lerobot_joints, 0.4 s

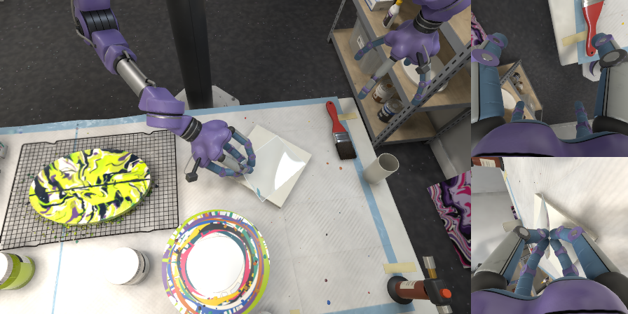R joints 7 16 91 67 -65 -160, 686 -246 818, 65 45 -61, -76 34 -55, 7, tips 0 -13 178, 13 0 177, 0 13 178, -13 0 177. L joints 49 0 55 47 -131 137, 736 258 892, 0 0 -100, 0 -100 0, 195, tips 0 110 179, 110 0 179, 0 -110 179, -110 0 179. Camera 904 -476 1521, -33 28 -90, 61 79 2
{"right_j1.pos": 6.7, "right_j2.pos": 15.7, "right_j3.pos": 90.5, "right_j4.pos": 66.5, "right_j5.pos": -65.2, "right_j6.pos": -160.2, "right_grip.pos": 4, "right_thumb_x.pos": 0.0, "right_thumb_y.pos": -13.5, "right_thumb_z.pos": 177.8, "right_index_x.pos": 12.9, "right_index_y.pos": 0.1, "right_index_z.pos": 177.5, "right_middle_x.pos": 0.3, "right_middle_y.pos": 13.3, "right_middle_z.pos": 177.8, "right_ring_x.pos": -13.3, "right_ring_y.pos": -0.5, "right_ring_z.pos": 177.3, "left_j1.pos": 48.6, "left_j2.pos": 0.0, "left_j3.pos": 55.4, "left_j4.pos": 47.4, "left_j5.pos": -130.8, "left_j6.pos": 137.4, "left_grip.pos": 100, "left_thumb_x.pos": 0.0, "left_thumb_y.pos": 109.8, "left_thumb_z.pos": 178.8, "left_index_x.pos": 109.9, "left_index_y.pos": 0.0, "left_index_z.pos": 178.8, "left_middle_x.pos": 0.0, "left_middle_y.pos": -109.9, "left_middle_z.pos": 178.8, "left_ring_x.pos": -109.9, "left_ring_y.pos": 0.0, "left_ring_z.pos": 178.8}

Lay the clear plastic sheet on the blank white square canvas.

{"right_j1.pos": 7.4, "right_j2.pos": 15.4, "right_j3.pos": 89.8, "right_j4.pos": 65.5, "right_j5.pos": -67.0, "right_j6.pos": -159.1, "right_grip.pos": 3, "right_thumb_x.pos": 0.0, "right_thumb_y.pos": -13.0, "right_thumb_z.pos": 178.1, "right_index_x.pos": 12.7, "right_index_y.pos": 0.0, "right_index_z.pos": 177.3, "right_middle_x.pos": 0.2, "right_middle_y.pos": 11.9, "right_middle_z.pos": 177.2, "right_ring_x.pos": -11.5, "right_ring_y.pos": -0.1, "right_ring_z.pos": 176.4, "left_j1.pos": 48.7, "left_j2.pos": 0.0, "left_j3.pos": 55.3, "left_j4.pos": 47.4, "left_j5.pos": -130.8, "left_j6.pos": 137.4, "left_grip.pos": 100, "left_thumb_x.pos": 0.0, "left_thumb_y.pos": 109.8, "left_thumb_z.pos": 178.8, "left_index_x.pos": 109.9, "left_index_y.pos": 0.0, "left_index_z.pos": 178.8, "left_middle_x.pos": 0.0, "left_middle_y.pos": -109.9, "left_middle_z.pos": 178.8, "left_ring_x.pos": -109.9, "left_ring_y.pos": 0.0, "left_ring_z.pos": 178.8}
